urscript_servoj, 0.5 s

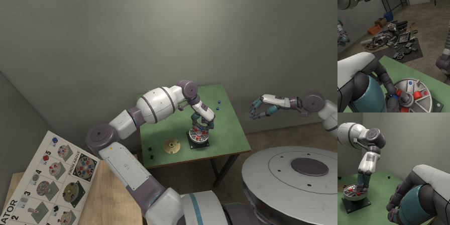R joints 51 76 -21 126 108 -46 -3, 564 -223 185, -8 50 -86, 75 60 28, 0, tips 20 51 153, 30 65 155, 5 64 154. L joints 105 40 -82 105 114 -76 -53, 584 33 91, -12 7 -99, 44 90 1, 0, tips 24 -42 134, 28 -70 136, 9 -54 84. Torso joints 428. Base. Camera 45 285 1029, 58 -8 -81, -13 -99 0
servoj([0.8822, 1.3276, -0.3741, 2.1977, 1.8853, -0.7977, -0.0468]) # right
rq_move(255) # right
set_thumb([0.020, 0.051, 0.153]) # right
set_index([0.030, 0.065, 0.155]) # right
set_middle([0.005, 0.064, 0.154]) # right
servoj([1.8342, 0.7014, -1.4262, 1.8296, 1.9918, -1.3246, -0.9267]) # left
rq_move(255) # left
set_thumb([0.024, -0.042, 0.134]) # left
set_index([0.028, -0.070, 0.136]) # left
set_middle([0.009, -0.054, 0.084]) # left
set_torso([0.428])
set_base([0.000, 0.000, 0.0000])

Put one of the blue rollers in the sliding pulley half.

set_thumb([0.021, 0.054, 0.152]) # right
set_index([0.030, 0.062, 0.154]) # right
set_middle([0.006, 0.063, 0.154]) # right
servoj([1.8220, 0.7031, -1.4294, 1.8293, 1.9760, -1.3061, -0.9152]) # left
set_thumb([0.025, -0.046, 0.132]) # left
set_index([0.028, -0.066, 0.134]) # left
set_base([0.000, 0.000, -0.0003])
